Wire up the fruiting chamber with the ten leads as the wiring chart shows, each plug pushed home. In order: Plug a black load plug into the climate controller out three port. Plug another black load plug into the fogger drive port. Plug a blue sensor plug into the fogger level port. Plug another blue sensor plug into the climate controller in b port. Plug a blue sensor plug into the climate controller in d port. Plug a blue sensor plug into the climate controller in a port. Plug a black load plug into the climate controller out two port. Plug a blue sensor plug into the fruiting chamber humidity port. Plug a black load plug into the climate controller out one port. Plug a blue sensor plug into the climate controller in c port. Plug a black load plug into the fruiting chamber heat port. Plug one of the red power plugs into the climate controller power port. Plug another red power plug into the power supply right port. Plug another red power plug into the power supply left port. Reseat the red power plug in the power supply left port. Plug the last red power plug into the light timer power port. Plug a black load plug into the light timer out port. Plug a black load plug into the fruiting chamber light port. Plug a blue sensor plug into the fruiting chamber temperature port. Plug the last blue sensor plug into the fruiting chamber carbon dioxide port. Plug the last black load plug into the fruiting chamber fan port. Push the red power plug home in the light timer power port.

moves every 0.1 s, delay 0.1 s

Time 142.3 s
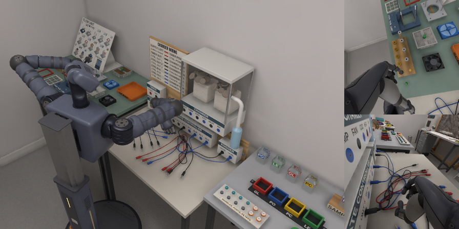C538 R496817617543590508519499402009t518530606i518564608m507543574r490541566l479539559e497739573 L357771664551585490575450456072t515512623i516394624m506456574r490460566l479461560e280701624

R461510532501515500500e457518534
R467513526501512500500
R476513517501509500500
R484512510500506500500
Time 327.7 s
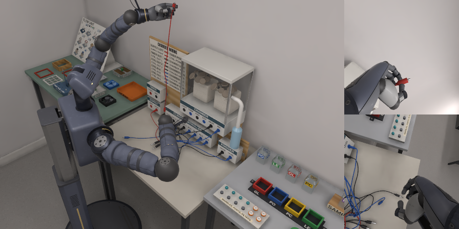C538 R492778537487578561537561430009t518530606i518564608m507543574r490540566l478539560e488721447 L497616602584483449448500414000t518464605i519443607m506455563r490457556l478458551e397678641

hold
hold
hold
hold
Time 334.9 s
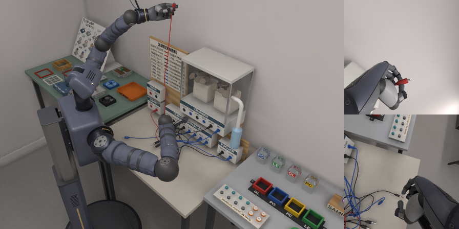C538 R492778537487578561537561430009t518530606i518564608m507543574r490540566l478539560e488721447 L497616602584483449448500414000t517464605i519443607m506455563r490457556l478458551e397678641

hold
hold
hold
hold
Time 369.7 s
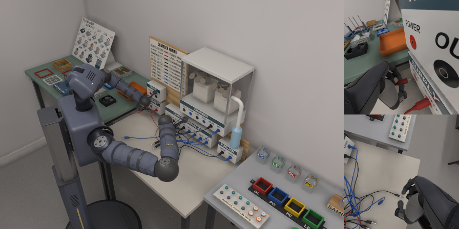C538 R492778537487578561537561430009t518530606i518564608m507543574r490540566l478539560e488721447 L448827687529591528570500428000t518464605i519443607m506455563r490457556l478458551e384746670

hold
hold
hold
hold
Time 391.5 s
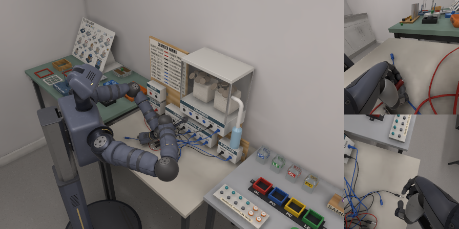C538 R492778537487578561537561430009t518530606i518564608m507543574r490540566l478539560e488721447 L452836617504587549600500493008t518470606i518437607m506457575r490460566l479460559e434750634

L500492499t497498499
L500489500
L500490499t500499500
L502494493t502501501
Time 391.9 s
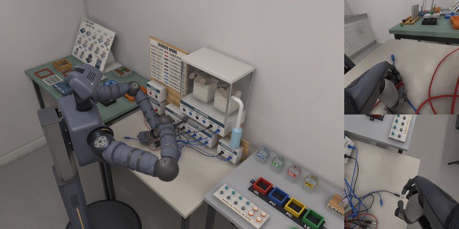C538 R493778537487578561537561430009t518530606i518564608m507543574r490540566l478539560e488721447 L452834616504587549600500493007t515468606i518437608m506457574r490460566l479460559e434748635

L503499488
L502505491
L501509497
L500510500
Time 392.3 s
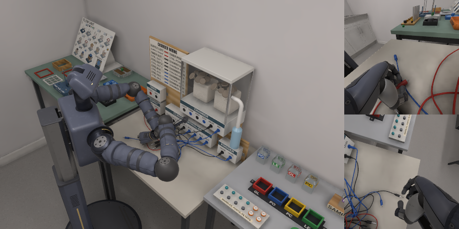C538 R492778537487578561537561430009t518530606i518564608m507543574r490540566l478539560e488720447 L453832613504587549600500493007t517469606i518437608m506457574r490460566l479460559e435748633

L500509500
L500506500
hold
Li500500501
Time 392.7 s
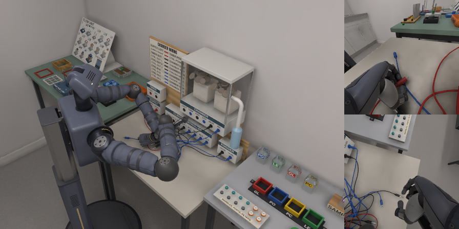C538 R492778537487578561537561430009t518530606i518564608m507543574r490540566l478539560e488720447 L453836613504587550600500493007t518469606i518437607m506457574r490460566l479460559e436751632

hold
Lt500496500i501503501
R500500500 L500502500500500500500t499495500i500504500
Lt500496500i500505500
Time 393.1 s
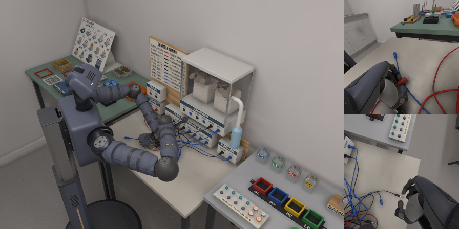C538 R492778537487578561537561430009t518530606i518564608m507543574r490540566l478539560e488721447 L453836613503587549600500493007t518468606i518437608m506457574r490460566l479460559e436751632

Lt500502500i500503500
Lt501492495i502510495m500500499r500500499l500500499
Lt502481488i504519488m500500497r500500497l500500497
Lt504473481i506524481
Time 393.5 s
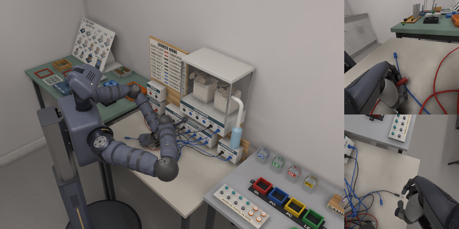C538 R492778537487578561537561430009t518530606i518564608m507543574r490540566l478539560e488721447 L452836613503587550600500493003t518466606i519441607m506457574r490460566l479460559e436751632

Lt504474483i505523483m500500497r500500497
Li505523484m500500497r500500497l501499498
Lm500500497l501499498
Lm500500497r500500497l501499498
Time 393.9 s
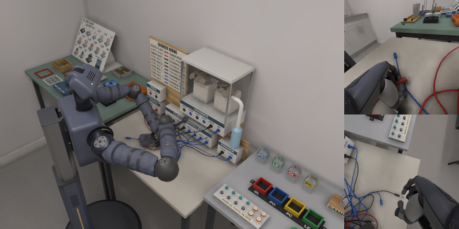C538 R492778537487578561537561430009t518530606i518564608m507543574r490540566l478539560e488721447 L453837613503587550600500493000t518463604i519442605m506457569r490460562l479460556e436751631

Lt504475483m500500497r500500497l500500498
L499499500
L499491501i505524484m500500497r500499497l500500498
L499481501t504477484i505523484l500499498
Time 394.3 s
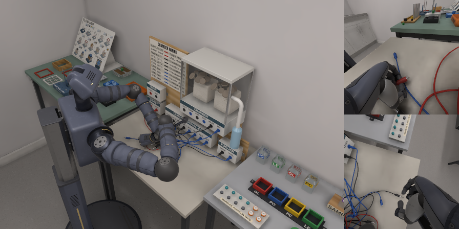C538 R492778537487578561537561430009t518530606i518564608m507543574r490540566l478539560e488721447 L453836613503587550600500493000t518463604i519442606m506457566r490460559l479459553e436751632

L498469503500503500500t503481488i504520487m500500497r500499497
L496461505500506500500t503485492i504517490m500499497l500499498
L494464506500507500500t502489496i502514493r500499498
L494472505500506501500t502487494i503516491m500498499l500499499
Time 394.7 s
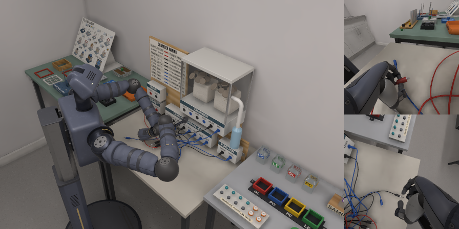C538 R492778537487578561537561430009t518530606i518564608m507543574r490540566l478539560e488721447 L452824614506587549599500488000t517462604i518441608m506456562r490459556l478458551e434742636

L497485503r499498499
L499495501501501500500t503489495i498513492
Lm500500501
Lt504489495r500499501
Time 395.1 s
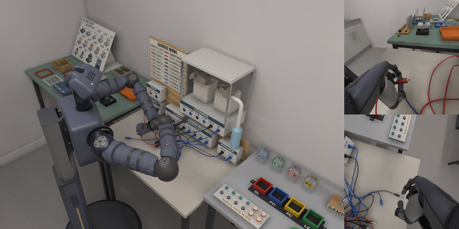C538 R492778537487578561537561430009t518530606i518564608m507543574r490540566l478539560e488721447 L450817615508587549598500483000t515462604i520442608m506454561r490457555l478458550e433736638

hold
L499499501
L498491504499502500500
L496481507499504500500
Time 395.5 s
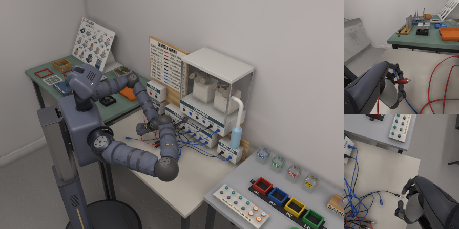C538 R492778537487578561537561430009t518530606i518564608m507543574r490540566l478539560e488721447 L450816615509587549598500482000t516462604i523442608m506455562r490456556l478457550e433736638

L493469511499506500500e491466509
L489461515499508501500e486454511
L488454517499509501500t505487494i498515490l500501501e480453513
L488452518498510501500e475448510
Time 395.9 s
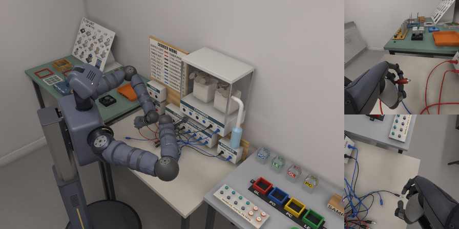C538 R493778537487578561537561430009t518530606i518564608m507543574r490540566l478539560e488720447 L448806619512587547597500475000t516462604i523442608m506455562r490456556l478457550e428723643

L487451520498510501500t505485492i499517488e469451511
L486453522499510501500t505482490i502519487l501500500
L486455526499510501500t504479487i503521484e458464515
L487457530499510501500t504477485i504523482e453463512
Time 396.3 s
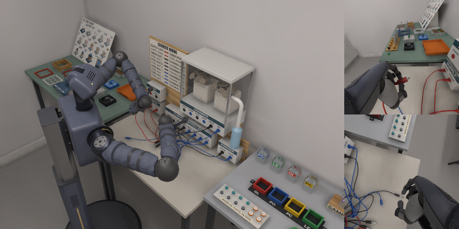C538 R492778537486578561537561430009t518530606i518564608m507543574r490540566l478539560e488720447 L442783628519589542591500459000t518463604i519442608m506455562r490456556l478458551e415704649

L486459533499509501500t505476483i506525480e448473514
L486463535499509501500t505476485e445486518
L488470541499510501500t502482490i504520485e444497519
L490481547499511502500t503479486i505520485e447506519
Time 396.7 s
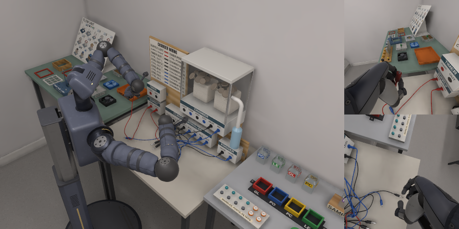C538 R492778537486578561537561430009t518530606i518564608m507543574r490540566l478539560e488720447 L436765642524590536584500446000t519457602i520448605m506455562r490456556l478458551e392692656

L496499548499510502500t503479485i505521484e459515518
L503516547500509501500t499501503i500500502m500502512r500504510l501503509e473525518
L508530542500507501500t500492496i502509495m500502510r500503508l501503507
L511539537500506501500t502482488i504518487m500501505r500502504l501501504
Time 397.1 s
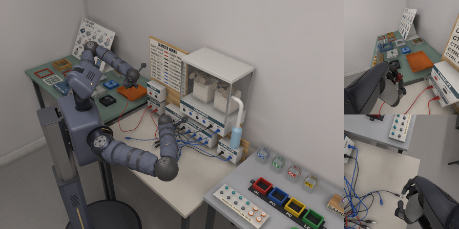C538 R492778537487578561537561430009t518530606i518564608m507543574r490540566l478539560e488720447 L434763662527591530575500433000t519457604i519448606m506456564r490458558l478459552e373698664

L514543532500504500500t504475480i506524479m500500497r500500497l500499498e505526510
L514543527500503500500m500500497r500500497l501499497e509529509
L509529516m500500497r500500497e507520506
Li506524479m500500497r500499497l500499498
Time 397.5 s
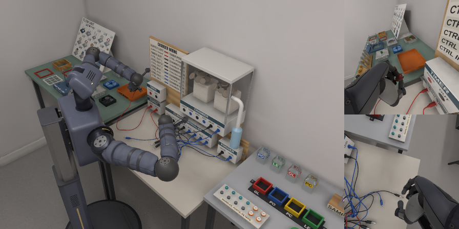C538 R492778537487578561537561430009t518530606i518564608m507543574r490540566l478539560e488720447 L439781677528592528570500429000t518456605i519448607m506457568r490460561l479460555e374710668

L501501499501500499500m500500497l500500498
Lm500500497r500499497l500500498
Lt503480484i505520484m500500497l500499498
Lt502485487i504516487m500500497r500499497l500499498
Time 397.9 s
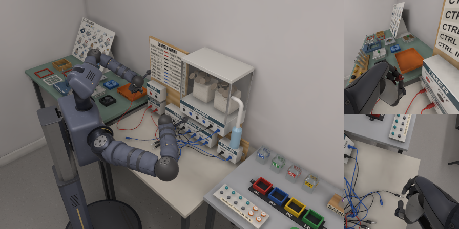C538 R492778537487578561537561430009t518530606i518564608m507543574r490540566l478539560e488720447 L440783678529592528570500428000t518456605i519448607m506457565r490459558l479460553e375712669

Lt502489491i503512491m500500497l500499498
Lt501494494i502508494m500499497r500499498l500499498
Lt500499498i501503498m500499497r500499498l500499498
Lt500503500i501498500m500499499
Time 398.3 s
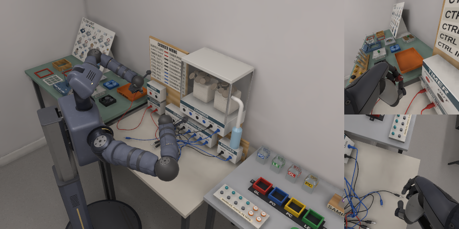C538 R492778537487578561537561430009t518530606i518564608m507543574r490540566l478539560e488720447 L440783678529592528570500428000t518457605i519448607m507456561r490458555l478458550e375712669

Lm500499502r499499501l500500501
Li500498500m500500505r499500503l501501503
Lt500497498i500503498m500501506r500501505l501502504
Lt502486491i503513491m500501505l501501504
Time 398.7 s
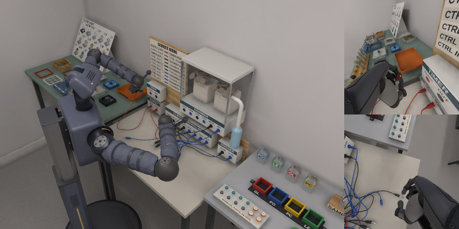C538 R492778537487578561537561430009t518530606i518564608m507543574r490540566l478539560e488720447 L440783678529592528570500428000t518460605i520446607m507455562r490457555l478458550e375712669

Lt504478482i505521482m500500502l501500502
Lt504478483m500499498r500499498l500499499
Lt503482486i505516487m500500497
Lt503486490i504513491m500500497l500500498
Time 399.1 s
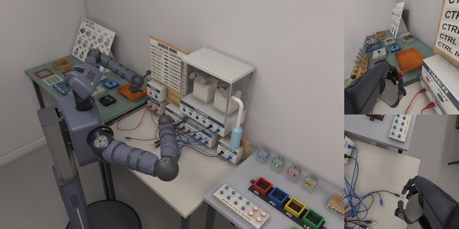C538 R492778537487578561537561430009t518530606i518564608m507543574r490540566l478539560e488720447 L440783678529592528570500428000t518458603i519448606m507456566r490458559l479459553e375712669

Lt502491493i503509494m500500497r500499498l500499498
Lt501495496i502505497r500499498
Lt500500499i501500500m500499497r499499498l500499498
Lt500503501i501497502r499499498l500499498
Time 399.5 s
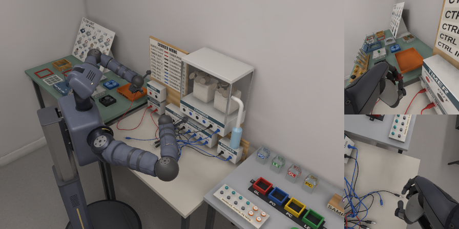C538 R492778537487578561537561430009t518530606i518564608m507543574r490540566l478539560e488720447 L440783678529592528570500428000t518458603i519448606m507456562r490457556l478458551e375712669

Lt499503501m500500502r500501501l500501501
Lm500501505r500502503l501502503
Lt501491495i501509494m500501506r500502505l501502504
Lt503480487i503518485r500501503
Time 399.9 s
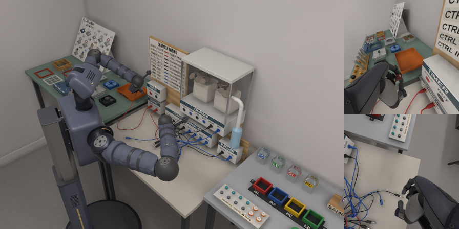C538 R492778537487578561537561430009t518530606i518564608m507543574r490540566l478539560e488720447 L440783678529592528570500428000t518461604i520445608m507456563r490457556l478458551e375712669

Lt505476481i503522480m500499500r500499500l501500500
Lt504480485i501516487m500500497r500499497l500499498
Lt505484489i503514490m500500497
Lt504489492i503511493m500500497r500499498l500499498
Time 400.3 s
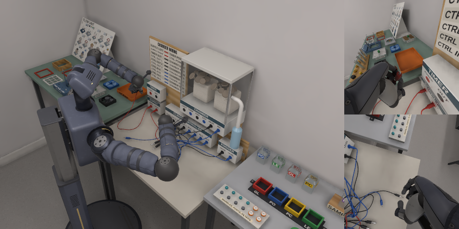C538 R492778537487578561537561430009t518530606i518564608m507543574r490540566l478539560e488720447 L440783678529592528570500428000t516457603i520448605m507455565r490457558l478459552e375712669

Lt504493495i502507496m500499497r500499498l500499498
Lt503498498i502502499r500499498
Lt502503500i501498501m500499497r500499498l500499498
Lt502503501i501497502m500500501r499500500l500500501
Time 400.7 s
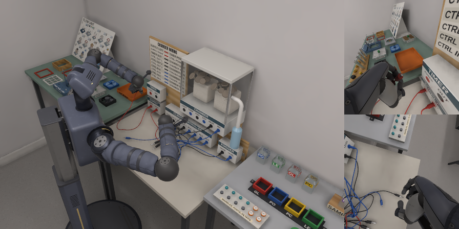C538 R492778537487578561537561430009t518530606i518564608m507543574r490540566l478539560e488720447 L440783678529592528570500428000t516458603i520448606m507455561r490457555l478458550e375712669

Lm500501504r500501503l501501503
Lt501497499i500503499m500501506r500502504l501502504
Lt502485491i502514490m500501505r500502504l501502503
Lt504477483i504522481m500500502r500501502
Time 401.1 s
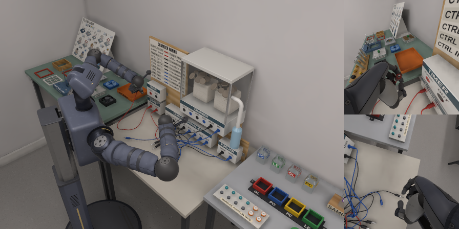C538 R492778537487578561537561430009t518530606i518564608m507543574r490540566l478539560e488720447 L440783678529592528570500428000t518460604i521446607m507456564r490457557l478458552e375712669

Lt504477483i505521482m500499498r500499498l500499499
Lt504481487i505517487m500500497r500499497l500499498
Lt503486490i504513490m500500497
Lt502490493i503509493m500500497r500499498l500499498
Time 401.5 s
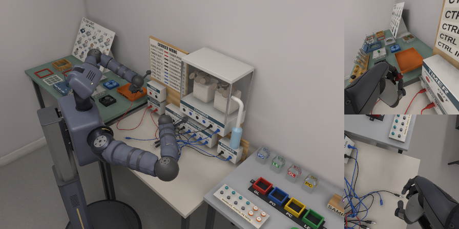C538 R492778537487578561537561430009t518530606i518564608m507543574r490540566l478539560e488720447 L440783678529592528570500428000t517458604i519448606m507455564r490458557l478459552e375712669

Lt501495496i502505496r500499498l500499498
Lt501500499i502501500m500499497r500499498
Lt500503501i501497502r500499498l500499499
Lt500503501m500500502r500500501l501501501
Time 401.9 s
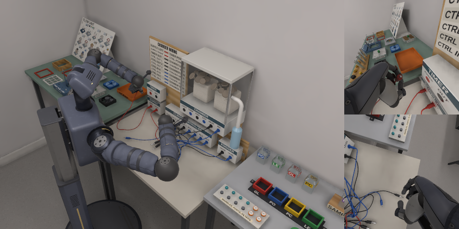C538 R492778537487578561537561430009t518530606i518564608m507543574r490540566l478539560e488720447 L440783678529592528570500428000t517458604i521448606m507455561r490457555l478458550e375712669

Lm500501505r500501503l501501503
Lt501491495i501509494m500501506r500502505l501502504
Lt503480487i503519485
Lt505476481i503522480m500500501r500500501l501500501
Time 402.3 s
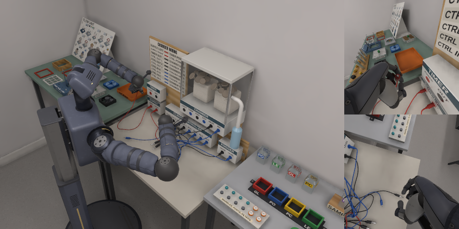C538 R492778537487578561537561430009t518530606i518564608m507543574r490540566l478539560e488720447 L440783678529592528570500428000t517461605i521445608m507455563r490457556l478459551e375712669

Lt505479484i500515488m500500497r500499497l500499498
Lt506484488i503515489r500499497
Lt505488491i503511492
Lt505493494i503507494m500499497r499499498l500499498
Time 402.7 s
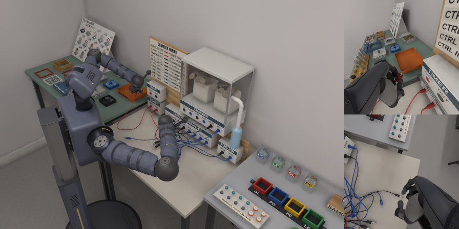C538 R492778537487578561537561430009t518530606i518564608m507543574r490540566l478539560e488720447 L440783678529592528570500428000t514457604i519449606m507456563r490457557l478458551e375712669

Lt504497497i502503498r499499498
Lt503502500i501498501m500499497r500499498l500499498
Lt503503501i501496502m500499500l501500500
Lm500501504r500501502l501501502
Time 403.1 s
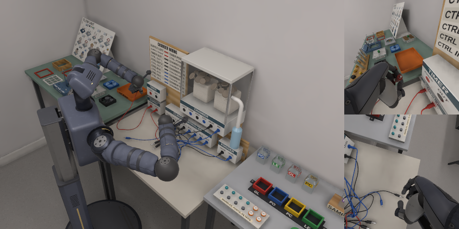C538 R492778537487578561537561430009t518530606i518564608m507543574r490540566l478539560e488720447 L440783678529592528570500428000t516459603i521448606m507455560r490456554l478457549e375712669

Lt501499499i500501499m500501506r500502504l501502504
Lt502487492i502513491m500501506r500502505l501502504
Lt504478484i504521482m500500502r500501502
Lt504478484i505520483m500500498r500499498l500499499
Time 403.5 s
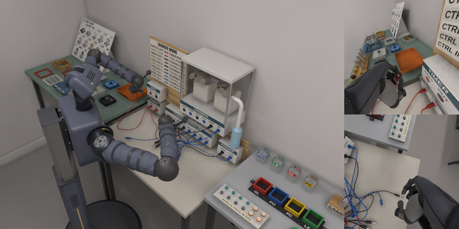C538 R492778537487578561537561430009t518530606i518564608m507543574r490540566l478539560e488720447 L440783678529592528570500428000t517458603i520447606m507456565r490458558l478459553e375712669

Lt504482487i505516487r500499497l500499498
Lt503486491i504513491m500500497
Lt502491494i503509494m500500497r500499498l500499498
Lt504482487i505516487m500499498
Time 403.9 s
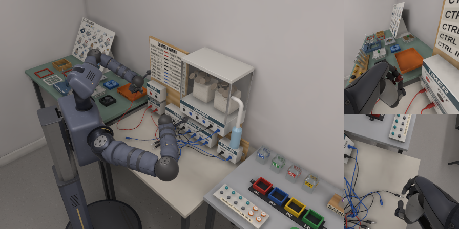C538 R492778537487578561537561430009t518530606i518564608m507543574r490540566l478539560e488720447 L440783678529592528570500428000t517458604i519448606m507455563r490458556l478459551e375712669

Lt505477481i506521481
L501500497500501500500m500499501
L504503490500503500500t505476482i506522482
L507506481500505500500l500500501
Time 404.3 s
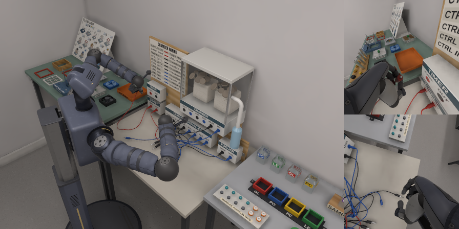C538 R492778537487578561537561430009t518530606i518564608m507543574r490540566l478539560e488720447 L440783677529592528569500428000t517457604i519448606m507455561r490457555l478458550e375712669

L510508473500507500500t506476481i506523481m500501501r499500501
L511511469500508500500
L511514468500509499500t506476480
L510516469500509499500i506523479
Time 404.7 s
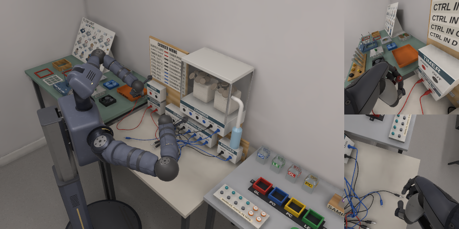C538 R492778537487578561537561430009t518530606i518564608m507543574r490540566l478539560e488720447 L444786669531592526563500422000t517457605i519448607m507455562r490457556l478458551e382712668

L509518470500508499500t506475479i506524479e525502494
L507521471500508500500
L505524472500507500500
L504526474500506499500t505477482i505522482
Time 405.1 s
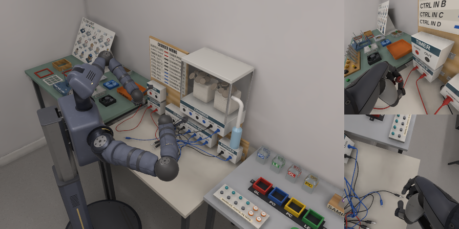C538 R492778537487578561537561430009t518530606i518564608m507543574r490540566l478539560e488720447 L449795653535591522552500414000t517456605i519448607m507455563r489457556l478458551e393714665

L503528476500506499500t505478483l501501500
L501529477500506499500t505479484i505521483m500500501
L500530478500506499500t504482487i504519486r500501501l501501501
L499531480500505499500t505481486i505519485m500500502
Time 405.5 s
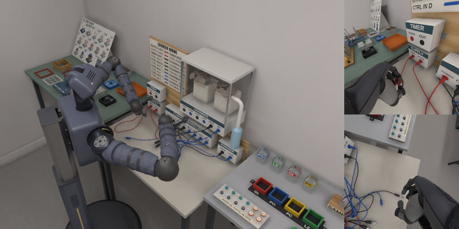C538 R492778537487578561537561430009t518530606i518564608m507543574r490540566l478539560e488720447 L450806644538591519545500410000t517456606i519448608m507455563r489457556l478458551e404721662

L497532483500504499500t505479484i505521483
L494533487t505478483
L491533492500501500500
L491531496t506474478i506525477m500500499
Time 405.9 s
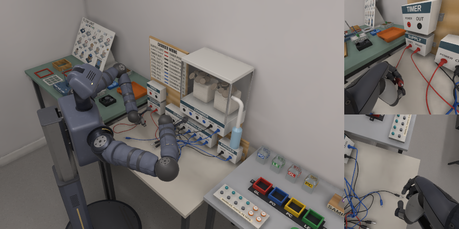C538 R492778537487578561537561430009t518530606i518564608m507543574r490540566l478539560e488720447 L449821635540590517538500408000t517457606i519449608m507455565r490458557l478459552e412732658

L493526499r500499499e506516495
L496521500l500499499e503514497
L499515500m499500499e500513499
L499509499t506477481i506522480e497512501
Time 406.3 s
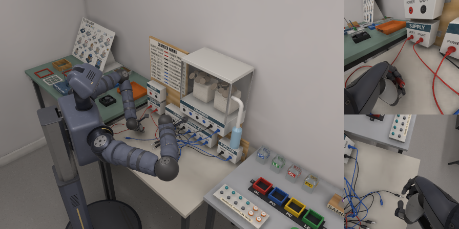C538 R492778537487578561537561430009t518530606i518564608m507543574r490540566l478539560e488720447 L446833634540590517538500407000t517456606i519448608m507455564r490457557l478459552e415740656

Lt503492494i502507493m500501504r500501502l501502502e498504501
L497499500t499517504i497483502m500501509r500502507l501502506
L496499499t498529503i496472502m500500507r500502508l501502507
L493500497t497529504i496469502m500499506
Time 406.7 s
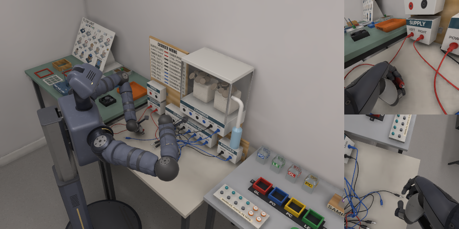C538 R492778537487578561537561430009t518530606i518564608m507543574r490540566l478539560e488720447 L446835634540590516538500407000t516457605i519446608m507457567r490458559l478460553e414743657

L492500497t499518501m500500505r500501503l501501503
L492497497t500509500i499495500m500500503r500500502l500500502
L493491497t500506500i500502501l500500501
L493485497t500502500r500500501
